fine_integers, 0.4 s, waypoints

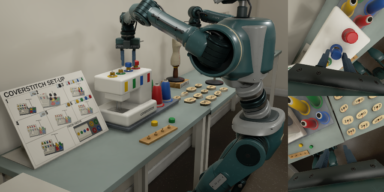R 361 -323 299, 1 0 -100, -18 -98 0, 46. L 558 -3 279, 0 0 -100, -90 -43 0, 40. Base. Camera -335 1295 599, 50 -81 -30, -85 -53 0
36084,-32279,29941,-31277,2783,-175,4574,55841,-337,27858,-26518,16780,14,3992,0,0,0

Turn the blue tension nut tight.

36082,-32274,29938,-31278,2783,-173,4573,55838,-347,27858,-26512,16795,14,0,1,5,0
